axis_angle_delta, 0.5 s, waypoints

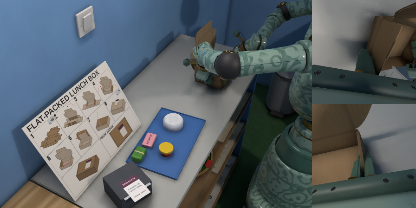R 503 -93 30, 73 -1 -69, -2 -100 0, 5. L 482 140 52, -2 -41 -91, -3 -91 41, 0. Base. Camera 60 1347 971, 38 -66 -64, -87 -50 0

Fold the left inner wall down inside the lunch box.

right position: 0.0 0.1 0.0; rotation: -0.85 -0.47 0.23 0.2; gripper: 0.0
left position: 3.5 4.9 0.7; rotation: -1.00 0.03 -0.01 20.4; gripper: 2.6
base: 0.0 0.0 0.0
